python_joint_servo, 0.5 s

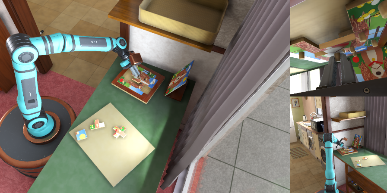R joints -39 9 108 -56 61 102, 702 317 70, 63 -42 -65, 56 83 0, 10. Camera 783 -594 1239, 0 54 -84, 99 13 8
arm.servo_j([-0.687, 0.149, 1.882, -0.982, 1.062, 1.772])
arm.gripper.move(0.010)

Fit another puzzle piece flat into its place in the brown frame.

arm.servo_j([-0.684, 0.149, 1.887, -0.985, 1.056, 1.776])
arm.gripper.move(0.000)
